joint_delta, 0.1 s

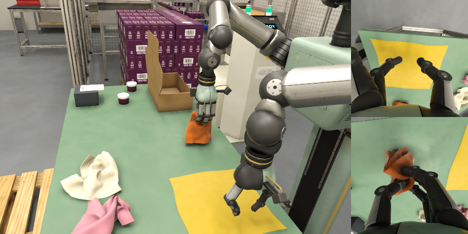R joints 123 25 -113 110 -71 24 85, 486 -99 114, 1 1 -100, 2 100 1, 1, tips 0 -8 143, 23 -6 142, 0 10 147, -23 -7 142. L joints 132 43 -136 104 -69 25 -38, 527 313 95, -1 0 -100, 100 -1 -1, 32, tips 0 26 145, 23 -103 129, 0 -24 146, -23 -102 129. Torso joints 655. Base. Camera 836 689 587, -26 -84 -48, -96 27 4

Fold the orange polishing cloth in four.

R540493480497514535499499t500522487i500496497m500482492r500494496 L501500500500499501500499t500500500i500501500m500499500r500500500 B500500500
